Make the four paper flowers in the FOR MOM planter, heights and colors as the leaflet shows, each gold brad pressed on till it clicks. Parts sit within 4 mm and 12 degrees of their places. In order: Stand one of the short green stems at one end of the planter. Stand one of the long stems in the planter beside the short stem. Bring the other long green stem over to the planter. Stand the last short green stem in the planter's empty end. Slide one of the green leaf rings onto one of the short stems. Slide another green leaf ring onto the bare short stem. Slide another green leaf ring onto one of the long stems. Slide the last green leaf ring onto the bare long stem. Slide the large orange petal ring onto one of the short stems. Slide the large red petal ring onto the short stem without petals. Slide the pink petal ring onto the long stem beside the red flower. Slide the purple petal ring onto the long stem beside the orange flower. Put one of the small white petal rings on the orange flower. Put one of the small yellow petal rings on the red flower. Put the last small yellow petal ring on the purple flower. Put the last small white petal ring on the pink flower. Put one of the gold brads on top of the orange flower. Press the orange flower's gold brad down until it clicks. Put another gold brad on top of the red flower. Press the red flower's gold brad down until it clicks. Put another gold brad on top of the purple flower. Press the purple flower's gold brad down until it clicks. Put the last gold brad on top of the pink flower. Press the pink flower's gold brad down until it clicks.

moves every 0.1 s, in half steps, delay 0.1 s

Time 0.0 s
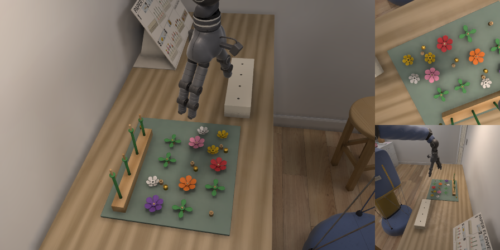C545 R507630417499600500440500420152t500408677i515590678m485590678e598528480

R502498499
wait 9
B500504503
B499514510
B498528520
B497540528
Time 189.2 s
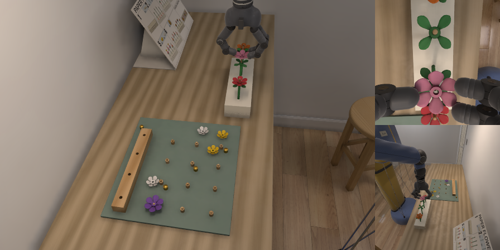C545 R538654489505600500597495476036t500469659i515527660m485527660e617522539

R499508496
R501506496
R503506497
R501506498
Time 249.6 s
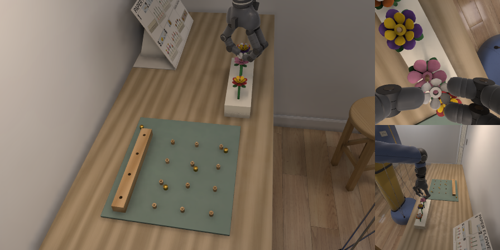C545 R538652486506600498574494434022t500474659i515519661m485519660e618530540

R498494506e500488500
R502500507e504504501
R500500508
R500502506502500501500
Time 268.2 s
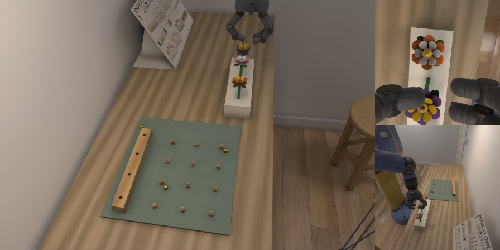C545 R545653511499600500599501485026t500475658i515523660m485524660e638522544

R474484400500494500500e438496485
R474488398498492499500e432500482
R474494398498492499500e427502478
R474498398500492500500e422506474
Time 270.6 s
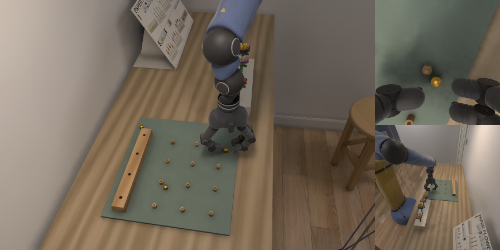C545 R520692420500600500600500509027t500475658i515524660m485524660e561551502

R501510498t500506500i500496500m500496500
R501522498i500495500m500495500
R502524499t500506500m500495500
R502518501i500495500m500495500
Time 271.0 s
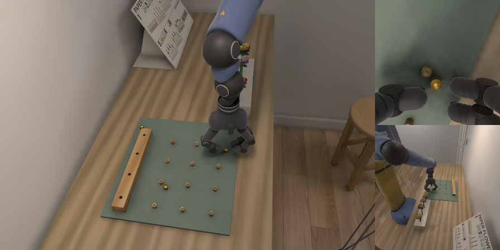C545 R520695420500600500600500509020t500479659i515521660m485521660e561553502

R501510498t500502500i500495500m500495500
R501502498t500502500i500495500m500495500
Rt500503500i500495500m500495500
Rt500504500i500495500m500495500
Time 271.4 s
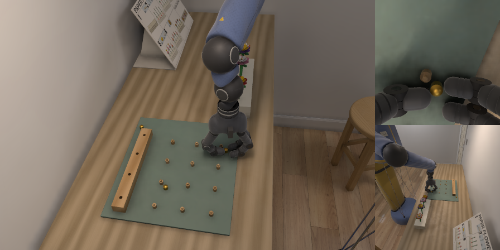C545 R520698420500600500600500509012t500482659i515516660m485516660e562555502

Rt500504500i500495500m500495500
Rt500499500i500501500m500495500
Rt500500499i500499499m500499500
Rt500502498i500497498m500500499
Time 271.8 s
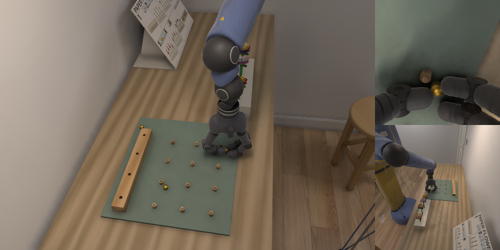C545 R520698420500600500600500509005t500484659i515513661m485510660e562555502

R501492496i500497499
R501482496
R501474498
R502470499i500497499
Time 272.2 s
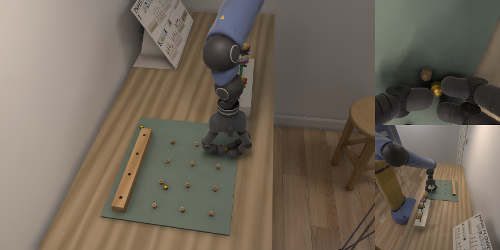C545 R520696420500600500600500509005t500484658i515513660m485510659e562554502

R501478498
hold
hold
hold
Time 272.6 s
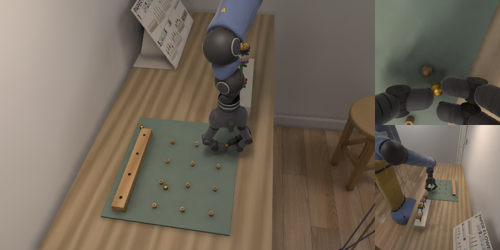C545 R520693420500600500600500509005t500484658i515513660m485510659e562552503

hold
hold
R506484516
R509470538
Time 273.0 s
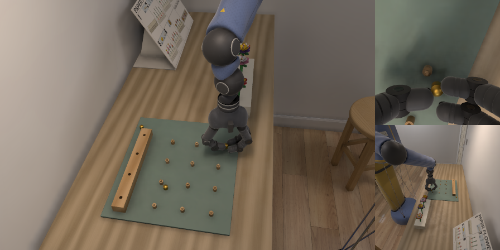C545 R520692421500600500600500509005t500484658i515513660m485510659e562552503

R513454560500506500500e542460546
R517444576501512498500e553454553
R516440584501518498500e564454559
R519440583501520498500e564456553
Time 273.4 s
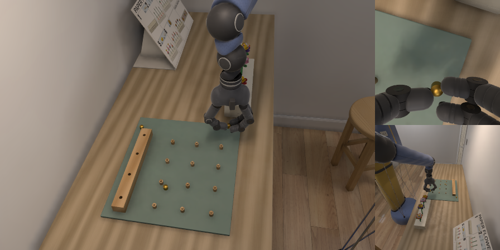C545 R523682436500600500600500503005t500484658i515513660m485510659e571544513

R517438582503520497500
R518438580503520497500
R523442578501516498500
R529450571501512498500
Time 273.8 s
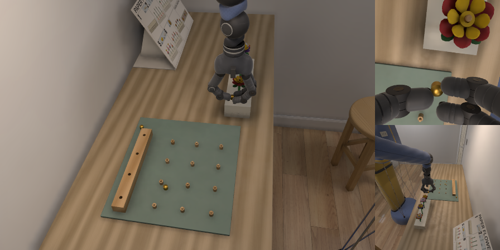C545 R527669454501600500599499487005t500484658i515513660m485510659e586534524

R533464558
R530478540e544484521
R520488525
R509494511
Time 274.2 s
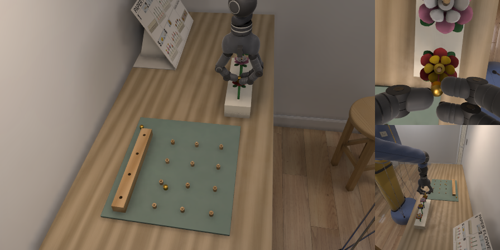C545 R533662467501600500599499483005t500484658i515513660m485510659e600528532

R506496502
R502496499
hold
hold
hold
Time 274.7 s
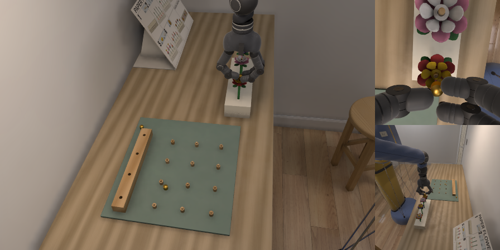C545 R534662468502600501599498483005t500484658i515513660m485510659e602528533

R502498501
R501500504499500498500
R500500506
R500502506
R501504504501500498500
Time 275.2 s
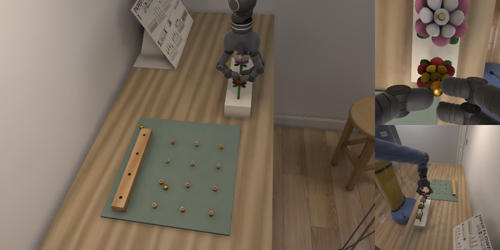C545 R534662469503600500599497484005t500484658i515513660m485510659e602528533

R502504501
R501504498500500500500
R501506498
R501508498
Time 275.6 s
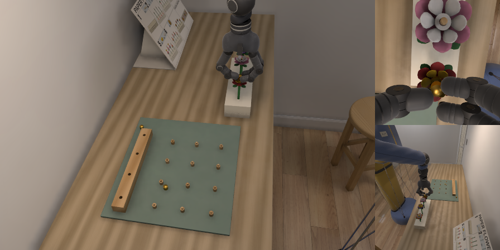C545 R534664470504600500599496483005t500484658i515513660m485510659e602529533

R501508496
R501506496
R501496498
hold
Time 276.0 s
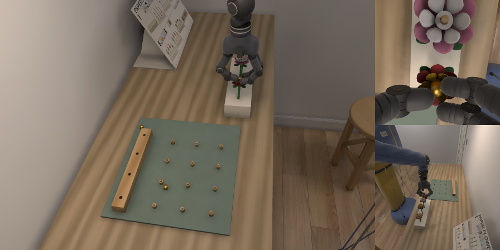C545 R534666470504600500599496484004t500484658i515513660m485510659e602530533

hold
hold
hold
hold
Rt500501500i500497498
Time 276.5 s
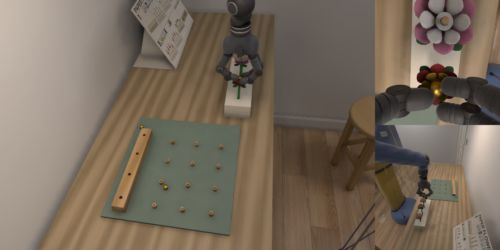C545 R534666470504600500599496484004t500484658i515513660m485510659e602530533

Ri500499499
Rt500499500i500501500
Rt500498499i500502500m500502500
Rt500497500i500503500m500504500
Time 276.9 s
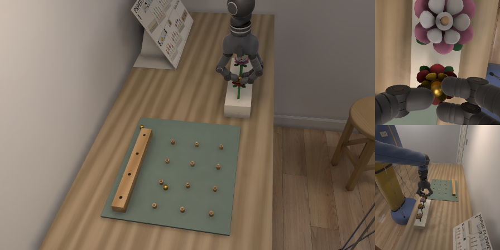C545 R534666470504600500599496484006t500483659i515514660m485510659e602530533

Rt500496500i500504500m500505500
Ri500505500m500507500
Rm500506501
Ri500502500
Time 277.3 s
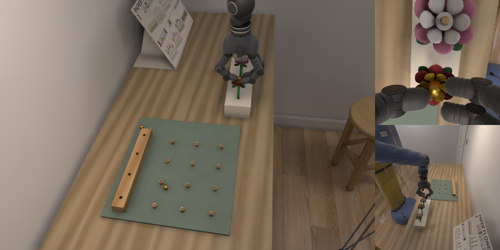C545 R534666470504600500599496484015t500480658i515518660m485516659e602530533

hold
hold
R501494496
R501490496
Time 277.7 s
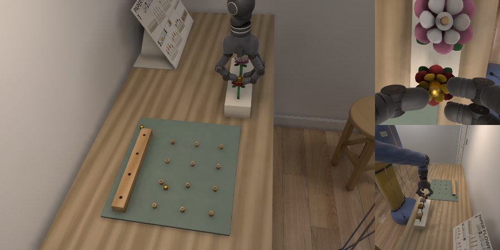C545 R534666470504600500599496484017t500479658i515519660m485519660e602530533

R503486497
R504484499
R509484498499500502500
R517488499501500504500
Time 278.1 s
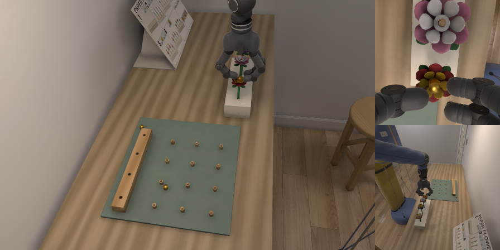C545 R534663470504600500599496483017t500479658i515519660m485519660e603529534

R522494503501500504500
R522498503501500504500
R516502501
R509506498
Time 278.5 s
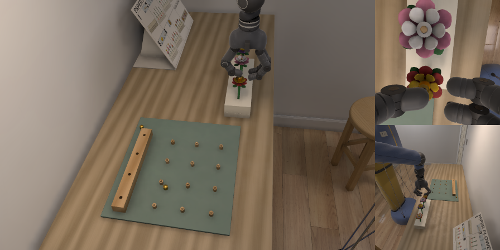C545 R538662471500600500599500483017t500479658i515519660m485519660e609528536

R501510496
R499512496
R501516498t500499502
R500518500t500498504
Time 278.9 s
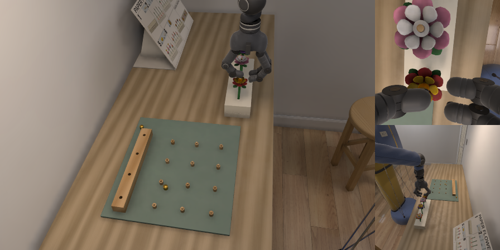C545 R539664471500600500599500484015t500482655i515519660m485519660e609530536

R502516501t500497505
R504516499t500495507
R504510499t500493508
R507504498t500492509
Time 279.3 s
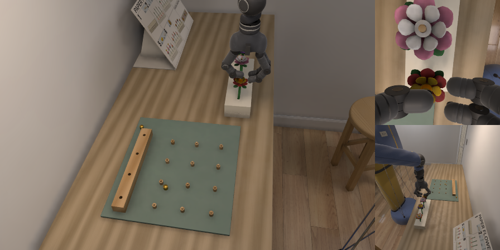C545 R538665471499600500599501484012t500484654i515519660m485519660e609530536

R507492498t500491509
R507482498
R505484497t500493506e502488501
R503490497
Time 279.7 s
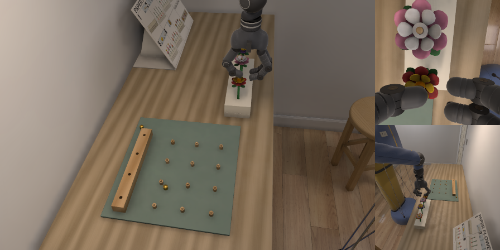C545 R539662471499600500599501484019t500477661i515519660m485519660e610529537

Rt500503497
Rt500505495
hold
hold
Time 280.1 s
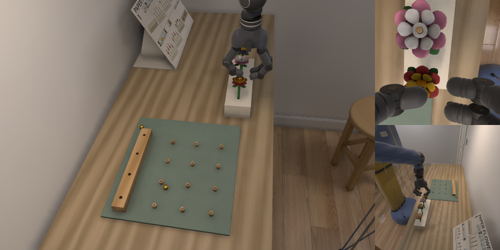C545 R540662471500600500599500484018t500478660i515519660m485519660e610528537

R487502481t500499499i500502500m500502500
R470506460t500496499i500505500m500505500
R455510441m500505500
R445514427t500497500e420516461
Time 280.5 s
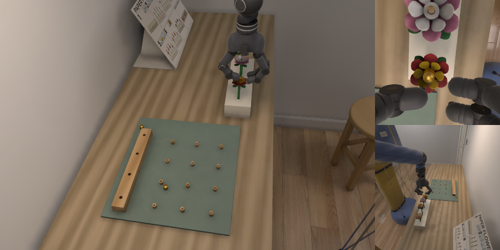C545 R535663466500600500599500483022t500477659i515522660m485521660e604529534

R440516423e417516456
R440516421e418516452
R442516422
R440514421
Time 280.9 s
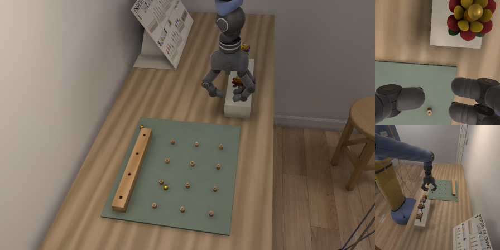C545 R523667451501600500599499483026t500475659i515524660m485524660e585532524

R440512421
R441516419e429524439
R439518419e430522435
R438518421e434520434
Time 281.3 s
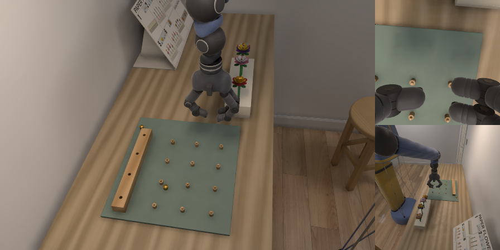C545 R509671434501600500599499483026t500475659i515524660m485524660e567537510

R442520422
R442520422
R444524423
R444528423
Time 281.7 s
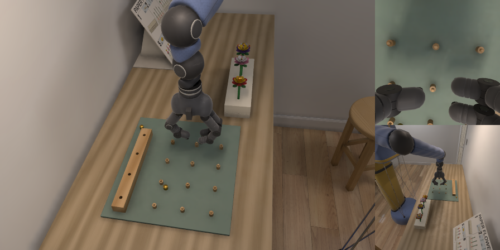C545 R494676415501600500599499483026t500475659i515524660m485524660e552542494

R446532423e449530420
R446534423
R450538424
R454540432
